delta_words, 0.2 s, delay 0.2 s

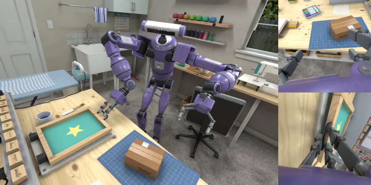R -170 585 728, -59 57 -57, -40 -82 -40, 13. L 309 474 535, -49 57 -66, -83 -7 55, 128. Camera 627, 5 50 87, 100 -9 0

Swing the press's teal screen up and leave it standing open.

R left 10 up 85 near 10 tipnear 3 cw 1 tipleft 2 close 13 L right 1 up 1 away 1 tipaway 0
